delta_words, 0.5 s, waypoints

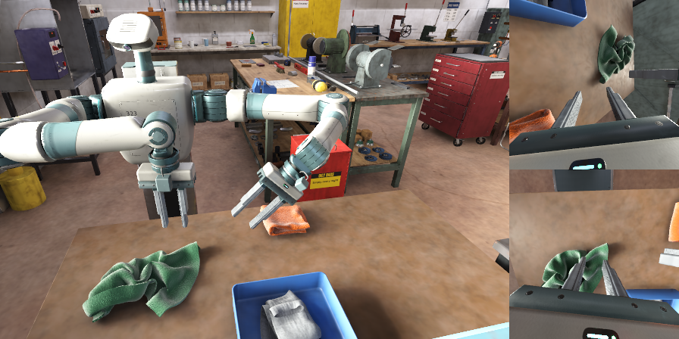R -209 506 629, 0 100 0, 100 0 2, 40. L -27 530 676, -69 71 -13, -70 -71 -14, 60. Base. Camera 1499, 0 49 87, 100 0 0

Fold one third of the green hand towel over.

R right 5 down 9 near 102 tipaway 2 cw 25 tipleft 6 open 3 L left 118 down 25 near 32 cw 3
